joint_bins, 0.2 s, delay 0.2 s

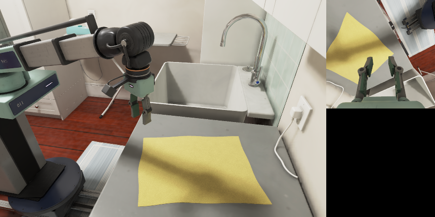R joints 18 103 195 139 0 -104 -75, 780 -238 1023, -2 1 -100, -84 54 2, 40. Torso joints 578. Camera 957 -738 1384, -18 82 -54, 98 20 -2

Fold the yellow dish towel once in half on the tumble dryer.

132 121 130 130 127 136 83 106 128
